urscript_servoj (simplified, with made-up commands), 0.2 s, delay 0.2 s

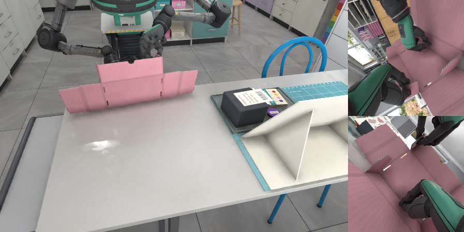R joints 28 33 -54 112 -30 -45 54, 540 -33 765, 62 4 -78, 71 38 59, 0, tips 14 47 122, 24 47 125, 6 51 126, -10 41 63, -21 40 57. L joints 49 52 -55 131 12 -50 -29, 541 82 916, 92 18 -36, -15 98 11, 0, tips 14 -40 123, 24 -53 125, 6 -51 123, -10 -43 56, -22 -42 51. Torso joints 190. Base. Camera 1272 -10 1284, -74 16 -65, 20 98 2
right: servoj([0.4857, 0.5783, -0.9380, 1.9583, -0.5158, -0.7814, 0.9499])
right: rq_move(255)
right: set_thumb([0.014, 0.047, 0.122])
right: set_index([0.024, 0.047, 0.125])
right: set_middle([0.006, 0.051, 0.126])
right: set_ring([-0.010, 0.041, 0.063])
right: set_little([-0.021, 0.040, 0.057])
left: servoj([0.8625, 0.9047, -0.9609, 2.2887, 0.2132, -0.8681, -0.5108])
left: rq_move(255)
left: set_thumb([0.014, -0.040, 0.123])
left: set_index([0.024, -0.053, 0.125])
left: set_middle([0.006, -0.051, 0.123])
left: set_ring([-0.010, -0.043, 0.056])
left: set_little([-0.022, -0.042, 0.051])
set_torso([0.190])
set_base([0.000, 0.000, 0.0000])

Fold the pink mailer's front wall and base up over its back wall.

right: servoj([0.4891, 0.5755, -0.9392, 1.9435, -0.5130, -0.7781, 0.9493])
right: rq_move(254)
right: set_thumb([0.015, 0.047, 0.122])
right: set_index([0.023, 0.043, 0.123])
right: set_middle([0.005, 0.045, 0.124])
right: set_ring([-0.010, 0.040, 0.062])
left: servoj([0.6575, 0.9189, -0.9851, 2.3229, -0.1273, -0.8001, -0.3967])
left: set_thumb([0.021, -0.079, 0.099])
left: set_index([0.017, -0.029, 0.112])
left: set_middle([0.004, -0.036, 0.115])
left: set_ring([-0.011, -0.042, 0.056])
left: set_little([-0.021, -0.041, 0.052])
